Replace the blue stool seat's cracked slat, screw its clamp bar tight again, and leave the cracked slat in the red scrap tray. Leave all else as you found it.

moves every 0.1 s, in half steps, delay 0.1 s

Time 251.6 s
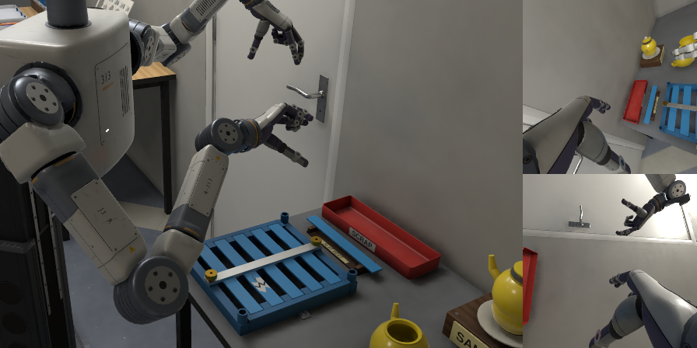C528 R522642539581557512515459590096t515488623i523606624m506606625r490540566l479539560e457659441 L510611619500600500401500516096t515512623i523394624m506394625r490460566l479461560e437618660

R415654465496514585500e418556509
R411634466492512575500e421548509
R409612467492510565500e427540507
R410596471492508559500e431532509
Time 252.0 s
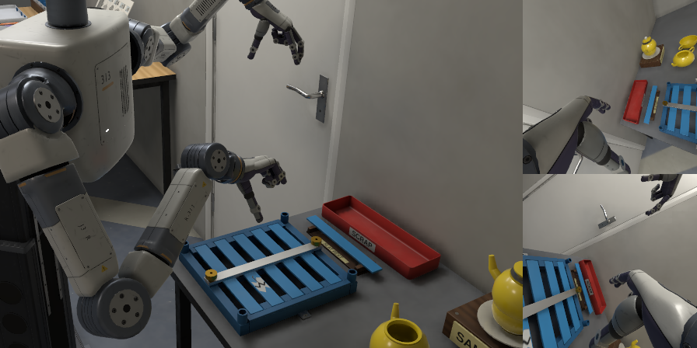C528 R504670533544590505540475588096t515488623i523606624m506606625r490540566l479539560e442669443 L510611619500600500401500516096t515512623i523394624m506394625r490460566l479461560e437618660

R413580474493506553500e437528506
R419566479495504546500e444522505
R428552483495502538500e453516503
R439540484496500532500e461512504
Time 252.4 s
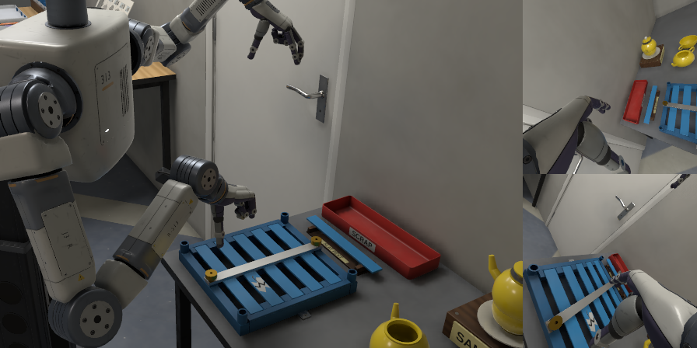C528 R487684529514599502548491587096t515488623i523606624m506606625r490540566l479539560e430673444 L510611619500600500401500516096t515512623i523394624m506394625r490460566l479461560e437618660

R451530486495500525500e470508505
R464520491497500518500e477506504
R478512495499500511500e487504503
R490506498500500506500e494502502
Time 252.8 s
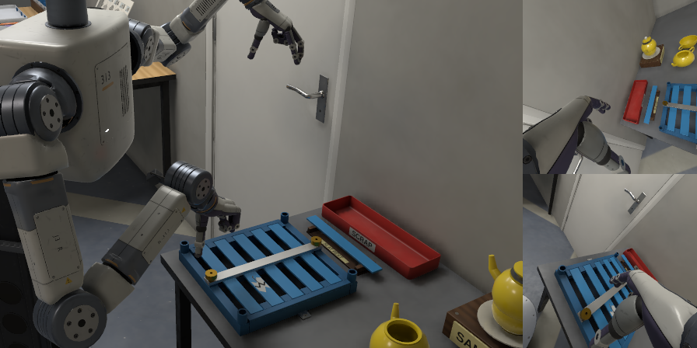C528 R479688527501600501549499587096t515488623i523606624m506606625r490540566l479539560e425675444 L510611619500600500401500516096t515512623i523394624m506394625r490460566l479461560e437618660

hold
R500500500
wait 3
Le507508496
Le513516494
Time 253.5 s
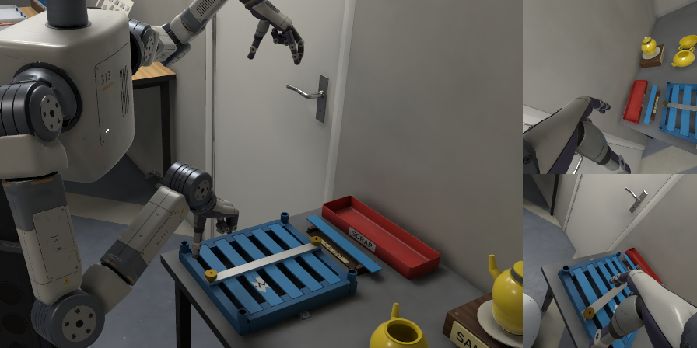C528 R478689527500600500549500587096t515488623i523606624m506606625r490540566l479539560e425675444 L510611619500600500401500516096t515512623i523394624m506394625r490460566l479461560e437618660

Le519520492
R500500500500502500500t500511501i500485501m500488500 L503506495500506500500t500489501i500515501m500512500
R500500500500508500500 L507518489500514500500
R500500500500518500500t500514501i501488500m500488500 L515538477500530500500t500486501i501512500m500512500
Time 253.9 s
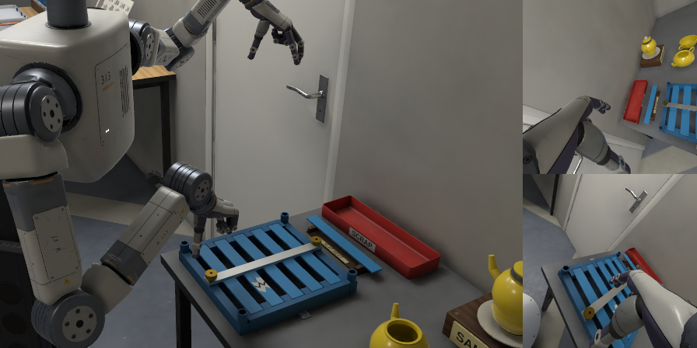C528 R478689527500600500550500587089t515494624i523596626m506600625r490540566l479539560e425675445 L510612618500600500402500518089t515506624i523404626m506401625r490460566l479461560e440622658

R500500500500528500500t500512500i501489500m500488500 L523560462500548500500t500488500i501511500m500512500e488522495
R500500500500538500500t500512500i500488500m500488500 L530578451500564500500t500488500i500512500m500512500
R500500500500546500500t500512500i500488500m500488500 L534588445500572500500t500488500i500512500m500512500e504520492
R498500501500552500500t500511500i500495500m500488500 L536592443499576498500t500489500i500505500m500512500e516514491
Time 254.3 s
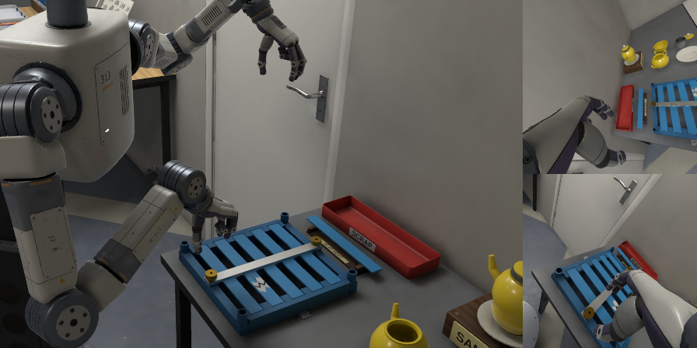C528 R478689526500600500566500575058t515509624i524581626m506584625r490540566l479539560e419677449 L514624611500600501413499549058t515491624i524419626m506416625r490460566l479461560e439625657

R500500500498554501500t500508500i500495500m500495500 L537592442499578498500t500492500i500505500m500505500e526498496
R500500500498556501500t500502500m500495500 L537594442499578498500t500498500m500504500e537484500
R500500500500556500500t500498500i500499500m500499500 L537594442499576498500t500502500i500501500m500501500e556490492
R500500500499556498500t500509498i499495499m500493498r500500498l500500499 L537596442497576500500t501491498i500505499m500507498r500500498l500500499e573522472
